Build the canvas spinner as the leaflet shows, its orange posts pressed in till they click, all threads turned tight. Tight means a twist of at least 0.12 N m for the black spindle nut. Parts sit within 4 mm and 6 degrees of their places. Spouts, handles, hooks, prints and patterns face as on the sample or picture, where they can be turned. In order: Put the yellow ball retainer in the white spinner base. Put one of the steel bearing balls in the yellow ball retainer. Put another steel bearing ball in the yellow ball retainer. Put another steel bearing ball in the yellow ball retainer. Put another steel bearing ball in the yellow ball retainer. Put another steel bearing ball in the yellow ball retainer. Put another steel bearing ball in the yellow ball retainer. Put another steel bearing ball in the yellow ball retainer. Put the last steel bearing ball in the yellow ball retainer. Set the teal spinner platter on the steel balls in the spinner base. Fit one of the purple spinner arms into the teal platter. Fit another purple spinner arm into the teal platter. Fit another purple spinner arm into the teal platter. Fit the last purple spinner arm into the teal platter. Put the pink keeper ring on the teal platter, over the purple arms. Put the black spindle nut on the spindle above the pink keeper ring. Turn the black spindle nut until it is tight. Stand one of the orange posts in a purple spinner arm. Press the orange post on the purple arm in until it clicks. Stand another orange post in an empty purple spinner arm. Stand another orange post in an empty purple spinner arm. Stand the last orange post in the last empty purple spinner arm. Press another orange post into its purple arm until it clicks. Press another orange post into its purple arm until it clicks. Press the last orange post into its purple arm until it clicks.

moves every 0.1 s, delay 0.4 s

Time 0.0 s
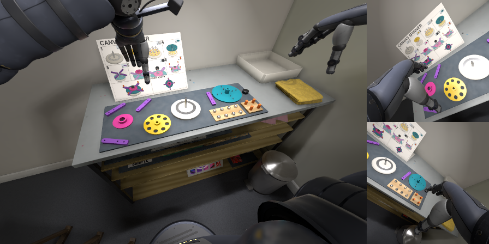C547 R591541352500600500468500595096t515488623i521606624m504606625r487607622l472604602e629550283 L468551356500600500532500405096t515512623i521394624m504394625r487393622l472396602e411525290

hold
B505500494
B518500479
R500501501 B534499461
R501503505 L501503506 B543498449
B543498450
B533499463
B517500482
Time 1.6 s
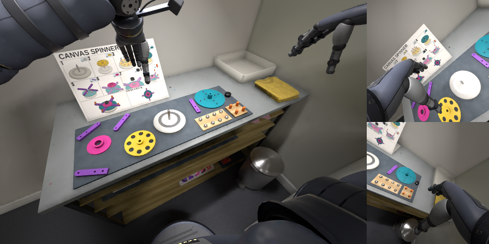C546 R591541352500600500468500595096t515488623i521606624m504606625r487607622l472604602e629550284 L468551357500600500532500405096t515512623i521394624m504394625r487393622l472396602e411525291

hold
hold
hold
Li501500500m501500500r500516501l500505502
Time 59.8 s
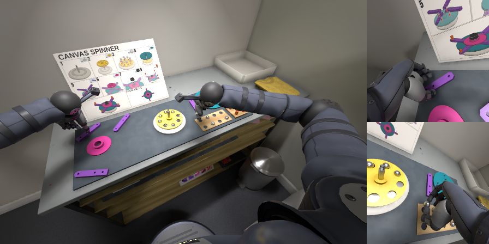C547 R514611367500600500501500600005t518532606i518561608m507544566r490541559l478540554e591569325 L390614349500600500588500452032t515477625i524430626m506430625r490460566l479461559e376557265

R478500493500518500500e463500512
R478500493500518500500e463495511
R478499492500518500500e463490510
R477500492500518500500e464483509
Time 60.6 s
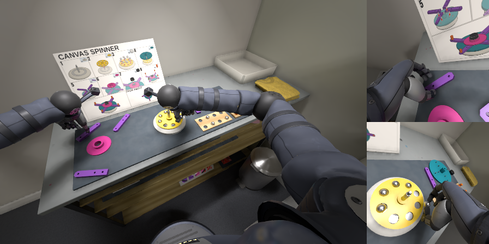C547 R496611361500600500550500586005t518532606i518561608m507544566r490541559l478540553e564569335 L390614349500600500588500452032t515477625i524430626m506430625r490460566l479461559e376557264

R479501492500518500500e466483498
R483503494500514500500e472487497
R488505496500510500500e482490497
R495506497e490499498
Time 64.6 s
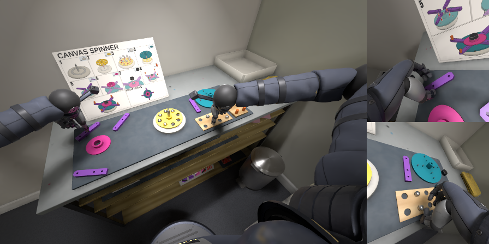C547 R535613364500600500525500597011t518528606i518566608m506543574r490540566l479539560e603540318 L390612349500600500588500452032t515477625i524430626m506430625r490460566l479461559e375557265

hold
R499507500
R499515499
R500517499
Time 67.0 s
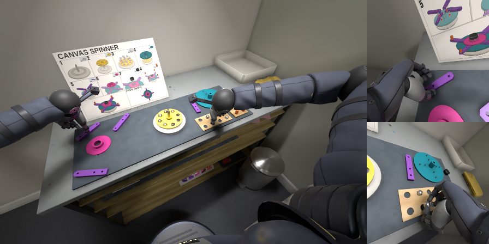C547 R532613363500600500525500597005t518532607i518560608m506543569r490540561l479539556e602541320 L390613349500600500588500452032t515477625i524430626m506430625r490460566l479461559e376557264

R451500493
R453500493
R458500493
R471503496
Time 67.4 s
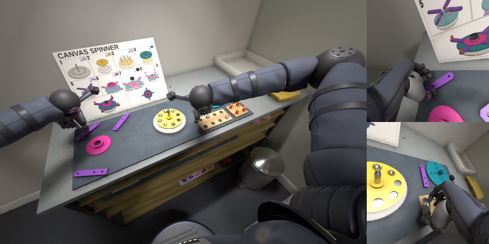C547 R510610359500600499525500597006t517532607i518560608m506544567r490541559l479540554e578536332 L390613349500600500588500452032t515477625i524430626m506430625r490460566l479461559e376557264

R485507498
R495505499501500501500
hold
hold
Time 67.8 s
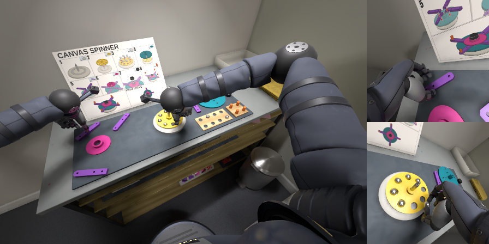C547 R491610357500600499525500597006t517532607i518560608m506544567r490541559l479540554e561537336 L390613349500600500588500452032t515477625i524430626m506430625r490460566l479461559e376557264

R500500500
R500501500
R500505499e496498500
R500510499e497503501
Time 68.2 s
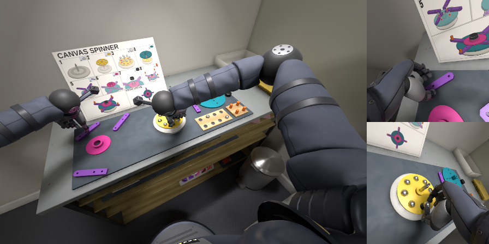C547 R488612356500600500525500597006t517532607i518560608m506544567r490541559l479540554e559538337 L390612349500600500588500452032t515477625i524430626m506430625r490460566l479461559e376557264

R500510499e498505501
R501509500t501503498i500498499r500501499l500500499
R500504500t500501500i500499500r500501500l500500499
Rt500499500i500501500r500499500l500500501
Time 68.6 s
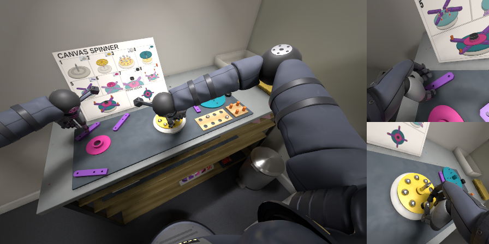C547 R488614356500600500525500597006t517532607i518560608m506544567r490541559l479540554e558538337 L390613349500600500588500452032t515477625i524430626m506430625r490460566l479461559e376557264

Rt500497501i500502500r500499501l500500501
Rt500496501i500504499
Rt500497500i500505500m500500502r500500502l500500501
Rt500499499m500499504l501499502
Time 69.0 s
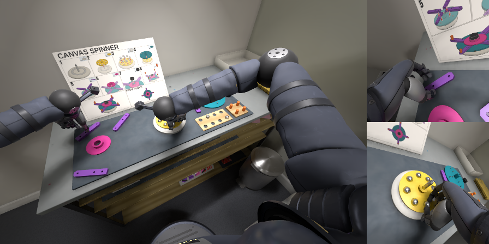C547 R488617356500600500525500597006t518532607i518560609m506544567r490542559l478540553e558540337 L390613349500600500588500452032t515477625i524430626m506430625r490460566l479461559e376557264

Rm500499505r500500502l501499503
R501499500m500500505r500500502l501499503
R500493500l500500502
R501486501500498499500m500500502r500500502l500500502
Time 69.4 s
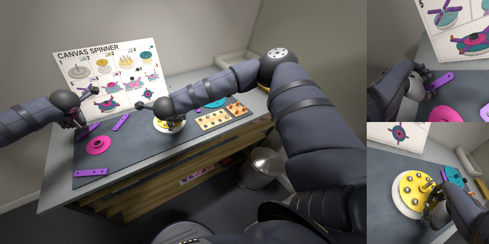C547 R488617356500600500525500597012t518528608i518565608m506544568r491540561l478540555e558540337 L390613349500600500588500452032t515477625i524430626m506430625r490460566l479461559e376557264

R509482504500493499500m500500501r500500502
R520483507500489500500i499500499
R532489513500486500500r499500502
R542496517499484500500e557496484
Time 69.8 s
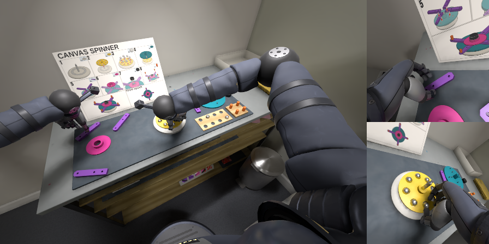C547 R488614356500600500524500597012t518528607i518566608m506544573r491540563l479539558e559539337 L390613349500600500588500452032t515477625i524430626m506430625r490460566l479461559e376557264

R546499519499483500500e559500479
R546500519500483500500e557504475
R546500519500484500500e554507472
R545501518500484500500e547508471
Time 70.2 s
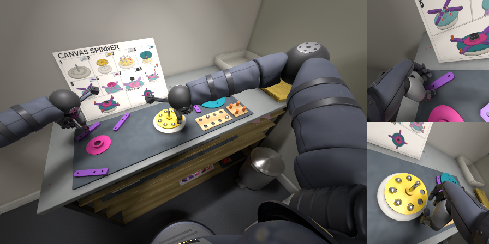C547 R498609361501600500507500600012t518528607i517566608m506544574r490540565l479539559e571536334 L390613349500600500588500452032t515477625i524430626m506430625r490460566l479461559e376557265

R540506517500486500500e538510474
R533513514500488500500e526509480
R519516508500493500500
R507515503500497500500
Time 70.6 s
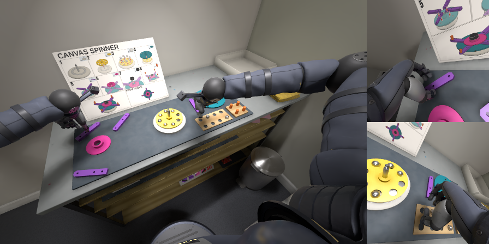C547 R518609369500600500482500598012t518528607i517566607m506544574r490540566l479539559e595538324 L390613349500600500588500452032t515477625i524430626m506430625r490460566l479461559e376557264

R501509500
R500503500
hold
hold
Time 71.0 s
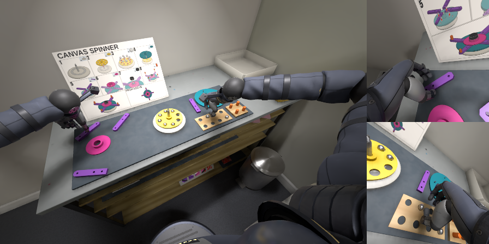C547 R530614374500600500468500595012t518528607i517566607m506544574r490540566l479539559e607541315 L390613349500600500588500452032t515477625i524430626m506430625r490460566l479461559e376557264

R500504501
R500509501
R500512500
R500512500
R500511500
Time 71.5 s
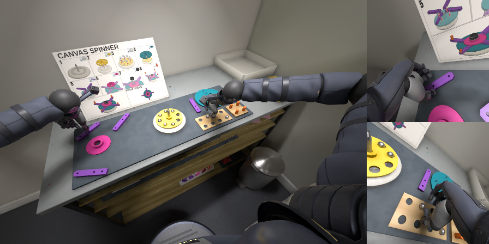C547 R530616374500600500468500595012t518528607i517566607m506544574r490540566l479539559e607542316 L390613349500600500588500452032t515477625i524430626m506430625r490460566l479461559e376557264

R500509500
hold
R500501500
Rt500504500i501496500
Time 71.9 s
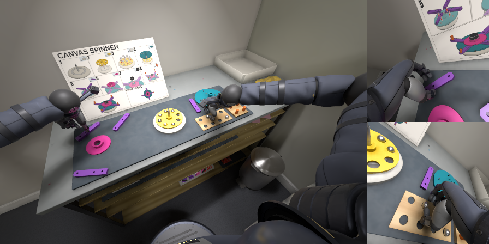C547 R530621374500600500468500595012t518528607i517566607m506544574r490540566l479539559e606544317 L390613349500600500588500452032t515477625i524430626m506430625r490460566l479461559e376557264

Rt500505500i501495500
hold
Ri500495500
Rt500498500i499500500
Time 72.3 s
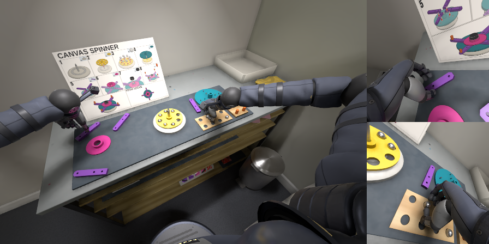C547 R530622374500600500468500595012t518528607i517566607m506544574r490540566l479539559e606545317 L390613349500600500588500452032t515477625i524430626m506430625r490460566l479461559e376557264

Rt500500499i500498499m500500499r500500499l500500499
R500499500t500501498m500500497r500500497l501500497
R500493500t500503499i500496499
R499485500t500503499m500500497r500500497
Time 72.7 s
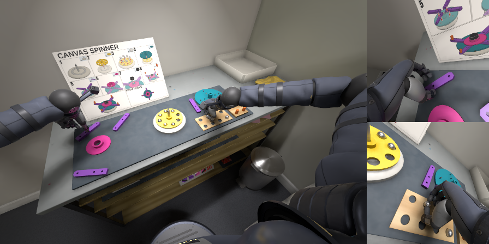C547 R530622374500600500468500595006t517532607i518561608m506544574r490540566l479539559e606545317 L390613349500600500588500452032t515477625i524430626m506430625r490460566l479461559e376557264

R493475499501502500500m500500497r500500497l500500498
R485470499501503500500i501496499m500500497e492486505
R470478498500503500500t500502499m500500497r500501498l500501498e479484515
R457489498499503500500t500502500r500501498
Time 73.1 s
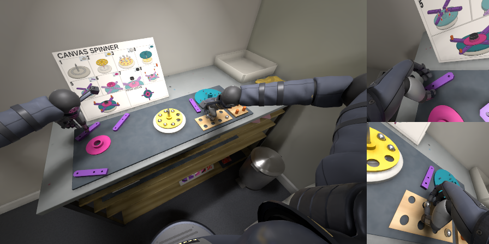C547 R530619374500600500468500595006t517532606i518560608m506544571r490540563l479539557e606544316 L390613349500600500588500452032t515477625i524430626m506430625r490460566l479461559e376557264

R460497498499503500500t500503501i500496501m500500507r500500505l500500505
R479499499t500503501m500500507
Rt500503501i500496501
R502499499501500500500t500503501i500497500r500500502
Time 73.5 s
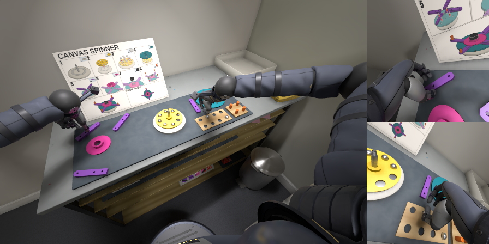C547 R521611374500600500472500596001t518535605i519557607m506544567r490541560l478540555e602539320 L390613349500600500588500452032t515477625i524430626m506430625r490460566l479461559e376557265

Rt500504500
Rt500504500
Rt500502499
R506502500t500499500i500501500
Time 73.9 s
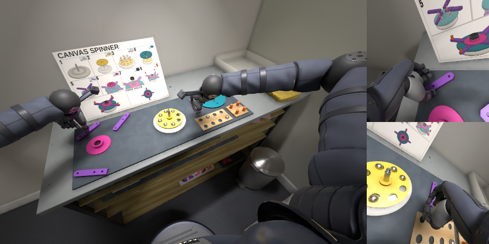C547 R513610373500600500474500596000t518538606i519553608m506543574r490540566l478539560e593538325 L390613349500600500588500452032t515477625i524430626m506430625r490460566l479461559e376557265

R515505501500499500500t500494500i499507500
R525509501500497500500t500489501i499512499
R534512502500496500500t500489500i499512500
R533511502500497500500i499508500
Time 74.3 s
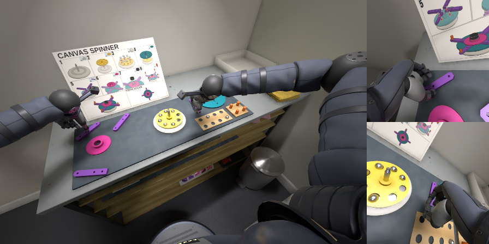C547 R514610373500600500474500596000t517540607i519553609m506544574r490540566l478539560e595538325 L390613349500600500588500452032t515477625i524430626m506430625r490460566l479461559e376557264

R525508501500497500500t500497499
R513504500
R505502500
hold
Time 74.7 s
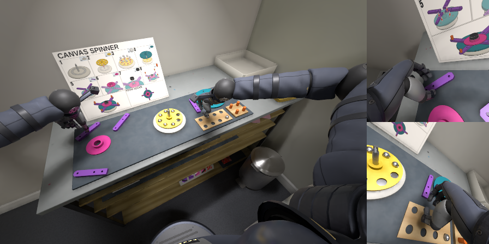C547 R525614374500600500470500595010t517530607i518564608m506544574r490540566l478539560e602541320 L390613349500600500588500452032t515477625i524430626m506430625r490460566l479461559e376557264

hold
R500507500
R500514500e497500503
R501517500
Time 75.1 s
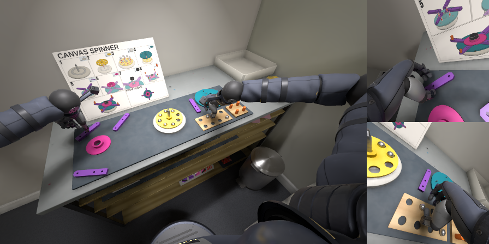C547 R530616374500600500468500595012t517528606i517566608m506544574r490540566l478539560e607543316 L390613349500600500588500452032t515477625i524430626m506430625r490460566l479461559e376557264

R500513500
R500508499
hold
hold
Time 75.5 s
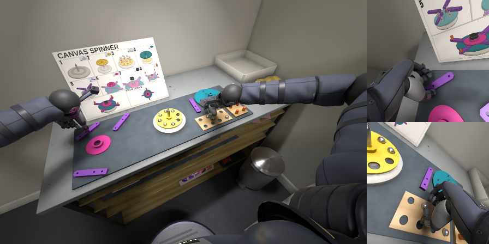C547 R530620374500600500468500595012t517528606i517566608m506544574r490540566l478539560e606543317 L390612349500600500588500452032t515477625i524430626m506430625r490460566l479461559e376557264

Rt500504500i500496500
Rt500505500i501495500
Ri501495500
R500500500i501495500
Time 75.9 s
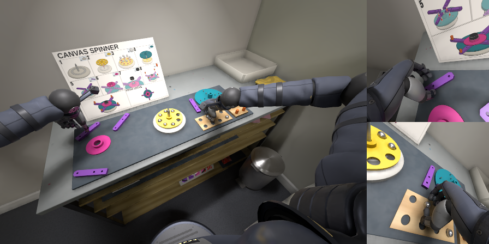C547 R530622374500600500468500595012t517528606i517566608m506544574r490540566l478539560e606544317 L390612349500600500588500452032t515477625i524430626m506430625r490460566l479461559e376557265

Rt500497500i500499500
Rt500500499i500498499m500500499r500500499l501500499
Rt500503498i500496498m500500497r500500497l501500497
hold
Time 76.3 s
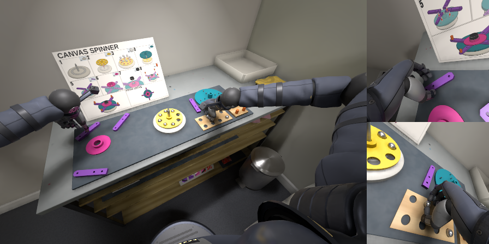C547 R530622374500600500468500595006t517532607i518562608m506544574r490540566l478539560e606544317 L390612349500600500588500452032t515477625i524430626m506430625r490460566l479461559e376557264

R500499500t501504498i501495498m500500497r500500497
R500493500t501504499i501495498m500500497r500500497l501500497
R499484500500501500500m500500497
R494475499500502500500m500500497r500500497
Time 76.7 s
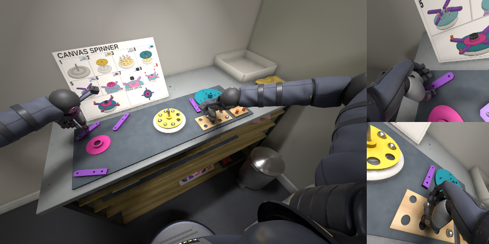C547 R530622374500600500468500595005t517532606i518560607m506544572r490540564l479539558e605544317 L390612349500600500588500452032t515477625i524430626m506430625r490460566l479461559e376557264

R485471499500502500500t500504498m500500497r500500497l500500498
R470477499500503500500
R457488498500504500500m500500497r500501497l500500498e466488524
R450496497500504500500e458490527
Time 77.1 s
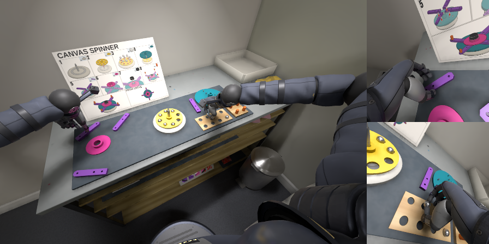C547 R529616374500600500469500595005t518532607i518560608m506544568r490540561l479539555e606542317 L390612349500600500588500452032t515477625i524430626m506430625r490460566l479461559e376557264

R449499497500503500500e455493525
R453500497500503500500m500501498r499501499l500501499e457497521
R459500497500503500500e460499517
R471504498e472501511
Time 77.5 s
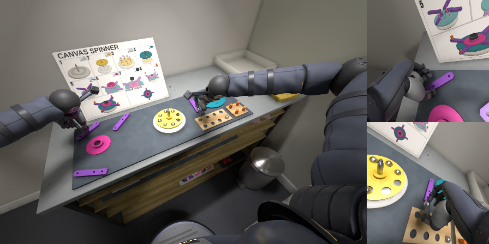C547 R515610374500600500473500596005t518532606i518560608m506544565r490540558l479540553e598539322 L390613349500600500588500452032t515477625i524430626m506430625r490460566l479461559e376557264

R484507499r500502499l500501499e484503506
R494505500
hold
hold
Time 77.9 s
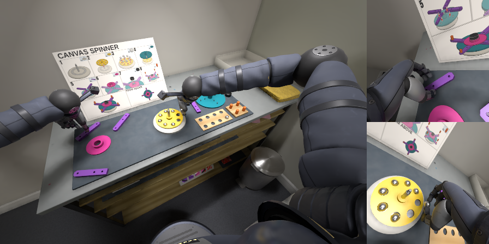C547 R496611372501600500478500597006t518532606i518560608m506545563r490541557l478541552e579537332 L390613349500600500588500452032t515477625i524430626m506430625r490460566l479461559e376557264

hold
R500505500
R500510500
R500510500
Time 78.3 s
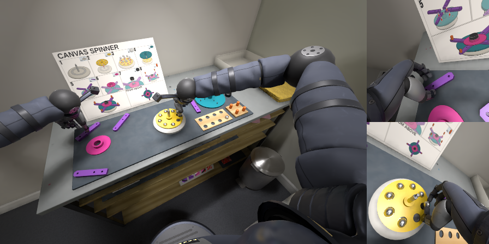C547 R493612372500600500478500597006t518532606i518560608m506545563r490543556l478541551e575538333 L390613349500600500588500452032t515477625i524430626m506430625r490460566l479461559e376557264

R500507500t500503498i501496498
R500504499t500501500i500499500
Rt500499500i500501500
Rt500497500i500502500
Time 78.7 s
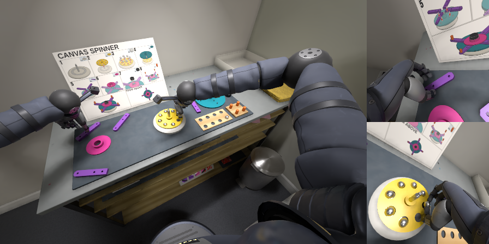C547 R493615372500600500478500597006t518532606i518560608m506545563r490543556l478541551e574539334 L390613349500600500588500452032t515477625i524430626m506430625r490460566l479461559e376557264

Rt500496500i500503499
Ri500503500
Ri499503500m500499505r500498504l500500503
Rm500498507r500499504l500499503
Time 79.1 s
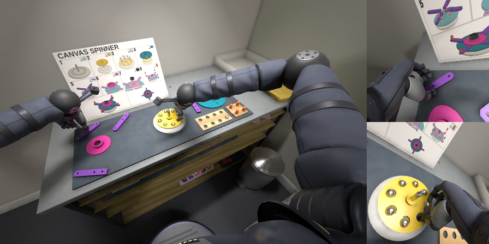C547 R493617372500600500478500597008t518531607i518562608m506545563r490543556l478541551e574541334 L390613349500600500588500452032t515477625i524430626m506430625r490460566l479461559e376557264

R500499500m500499509r500498507l501498506
R500492500l501499503
R502485500i500501500m500500504r500500504l500500503
R512482500500498500500t499500500m500500502r500500502l500500502
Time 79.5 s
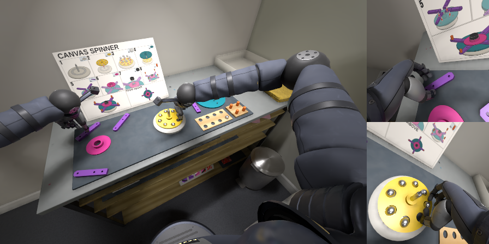C547 R493617372500600500478500597012t518528607i518565608m507544565r490542558l478541552e574541334 L390613349500600500588500452032t515477625i524430626m506430625r490460566l479461559e376557264

R525483500500496500500r500500502e529490488
R540490500500494500500e540494482
R549497501500494500500m500500501r500500502l501500501e548502477
R552500501500494501500e549507473
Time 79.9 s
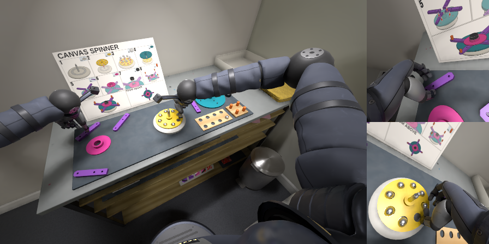C547 R494612372500600500477500597012t518528607i517566608m507543573r490541564l478540557e575539333 L390613349500600500588500452032t515477625i524430626m506430625r490460566l479461559e376557264

R552500501500494500500e546506470
R552500500500494500500l500499501e541507468
R551500500499494500500
R551500500499494500500
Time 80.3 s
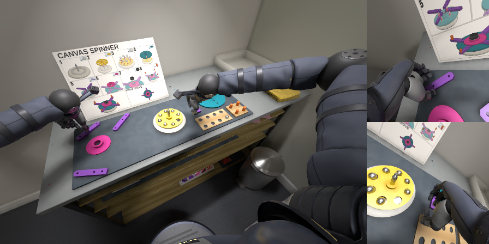C547 R515609373500600500468500595012t517528607i517566608m507543574r490541566l479540559e596538323 L390613349500600500588500452032t515477625i524430626m506430625r490460566l479461559e376557264

R551501501500494500500
R547507501500495500500
R539512500500496499500
R523516500500497499500
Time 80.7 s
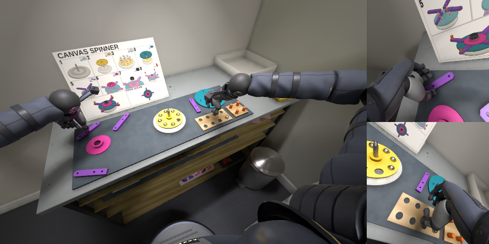C547 R534609373500600500461500592012t517528607i517566608m507543574r490541566l479539560e610541312 L390613349500600500588500452032t515477625i524430626m506430625r490460566l479461559e376557264

R509516500
R502510500
R500504500
hold
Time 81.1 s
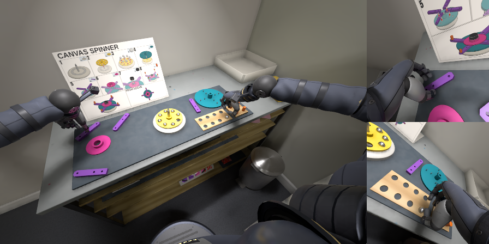C547 R553612373500600500454500589012t517528607i517566608m507543574r490541566l478539560e621547299 L390612349500600500588500452032t515477625i524430626m506430625r490460566l479461559e376557265

hold
R500504501
R499509501
R499512501
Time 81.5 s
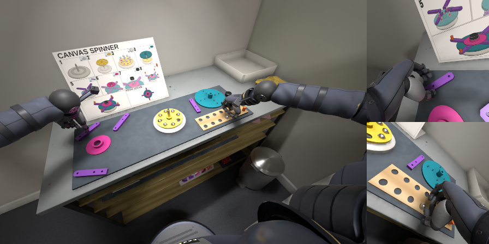C547 R554616373500600500454500589012t517528607i517566608m507543574r490541566l478539560e622548298 L390613349500600500588500452032t515477625i524430626m506430625r490460566l479461559e376557264

R500512500
R500510500
R500508500
hold
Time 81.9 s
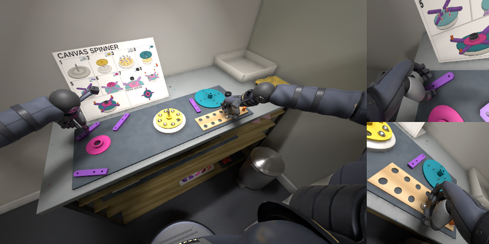C547 R554618373500600500454500589012t517528607i517566608m507543574r490541566l478539560e622548298 L390613349500600500588500452032t515477625i524430626m506430625r490460566l479461559e376557264

hold
R500500500t500504500i500496500
Rt500505500i500495500
hold
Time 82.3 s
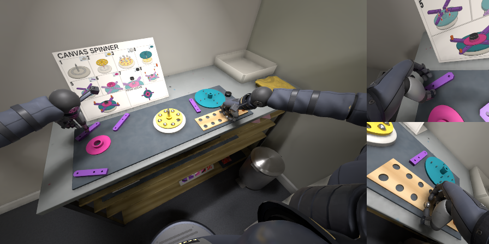C547 R554623374500600500454500589012t517528607i517566608m507543574r490541566l478539560e621549300 L390613349500600500588500452032t515477625i524430626m506430625r490460566l479461559e376557264

Ri501495500
Rt500497499i500498500
Rt501499499i501498499m500500499r500500499
Rt501503498i501497498m500500497r500500497l501501498
Ri501497498
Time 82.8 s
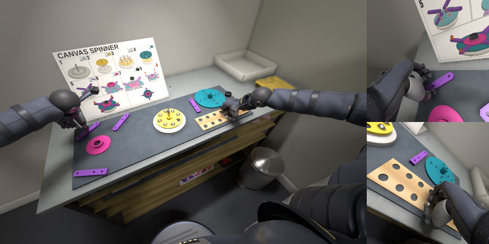C547 R554623374500600500454500589006t517531607i518562608m507543574r490541566l478539560e621549300 L390613349500600500588500452032t515477625i524430626m506430625r490460566l479461559e376557265

R500499500t500505498i500496498m500500497r500500497l501501497
R500492500i500495499m500500497r500500497l501500497
R499484500500499500500m500500497r500500497
R493475499500498500500i501495498m500500497r500500497l500500498
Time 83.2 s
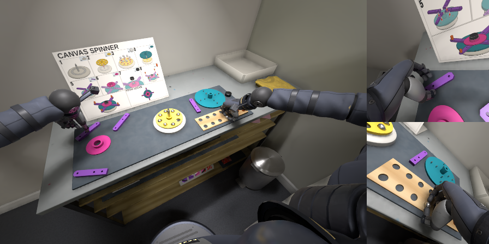C547 R554623374500600500454500589007t518530606i519560607m507543573r490541565l479539559e621549300 L390613349500600500588500452032t515477625i524430626m506430625r490460566l479461559e376557264

R484470497500497500500m500500497r500500497l500500498
R468477494500497500500
R455489493499497500500m500500497r500501497l500501498
R449497492499496500500
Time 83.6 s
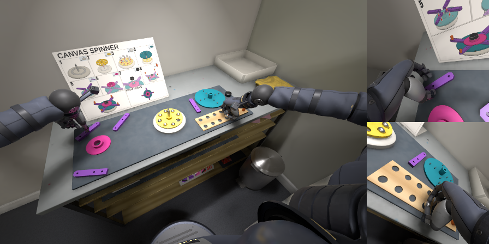C547 R553618374500600500453500588005t518532606i518560608m507543569r490541561l479539555e621548299 L390613349500600500588500452032t515477625i524430626m506430625r490460566l479461559e376557264

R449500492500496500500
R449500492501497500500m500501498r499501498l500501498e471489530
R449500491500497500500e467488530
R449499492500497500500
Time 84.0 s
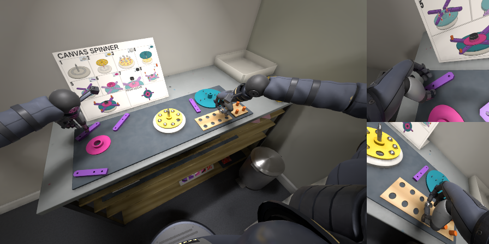C547 R541610372500600500450500586005t518532606i518560608m507543566r490541559l479540553e617545304 L390612349500600500588500452032t515477625i524430626m506430625r490460566l479461559e376557265

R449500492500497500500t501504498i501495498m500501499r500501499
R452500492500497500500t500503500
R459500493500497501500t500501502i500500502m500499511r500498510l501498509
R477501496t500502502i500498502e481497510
